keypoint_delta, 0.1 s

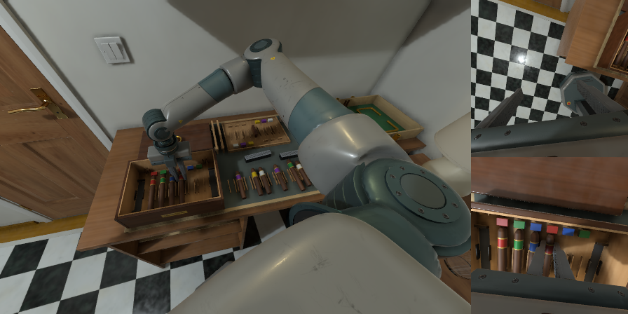R -211 566 365, 0 100 0, 98 0 21, 18. L -556 332 42, 0 100 0, 80 0 60, 128. Base. Head -37 50. Camera 1434, 0 77 64, 100 0 0

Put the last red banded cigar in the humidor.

R501496500495501500504501502 L500500500500500500500500500 E501500
